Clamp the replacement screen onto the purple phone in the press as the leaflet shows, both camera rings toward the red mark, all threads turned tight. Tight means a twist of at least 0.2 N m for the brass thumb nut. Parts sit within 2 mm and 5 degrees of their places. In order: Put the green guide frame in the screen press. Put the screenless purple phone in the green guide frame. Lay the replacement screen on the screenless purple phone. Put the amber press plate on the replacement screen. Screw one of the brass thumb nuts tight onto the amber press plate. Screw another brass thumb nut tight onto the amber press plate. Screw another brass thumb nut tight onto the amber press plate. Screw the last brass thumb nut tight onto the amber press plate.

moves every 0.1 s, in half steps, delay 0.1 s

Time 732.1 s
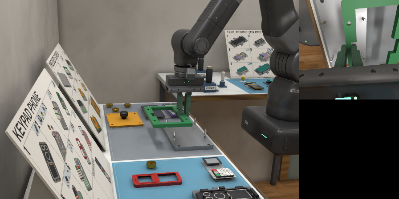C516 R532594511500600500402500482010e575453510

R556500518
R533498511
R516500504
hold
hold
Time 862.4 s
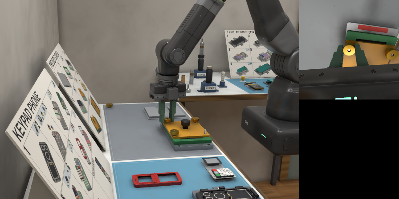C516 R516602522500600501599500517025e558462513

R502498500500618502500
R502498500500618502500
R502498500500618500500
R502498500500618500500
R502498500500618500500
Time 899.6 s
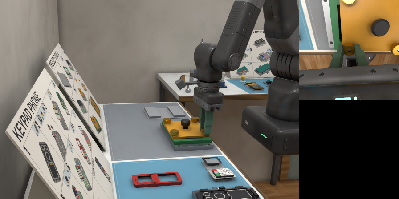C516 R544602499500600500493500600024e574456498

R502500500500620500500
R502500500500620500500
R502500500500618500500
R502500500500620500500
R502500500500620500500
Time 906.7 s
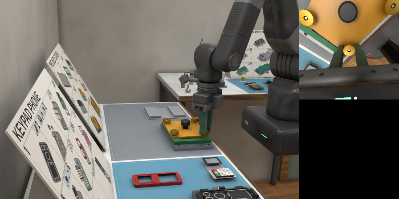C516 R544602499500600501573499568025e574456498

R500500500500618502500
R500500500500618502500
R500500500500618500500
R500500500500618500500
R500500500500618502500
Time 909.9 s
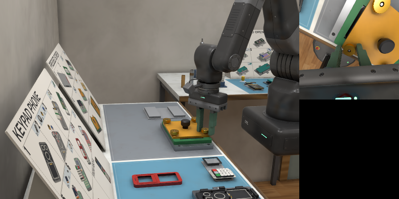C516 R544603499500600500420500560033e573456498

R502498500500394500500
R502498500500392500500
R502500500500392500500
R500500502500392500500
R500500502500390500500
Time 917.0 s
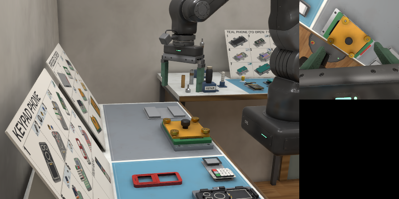C516 R525569505500600500419500559110e591447515

hold
hold
hold
hold
hold
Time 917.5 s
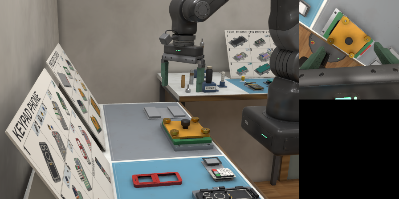C516 R525569505500600500419500559110e591447515

done
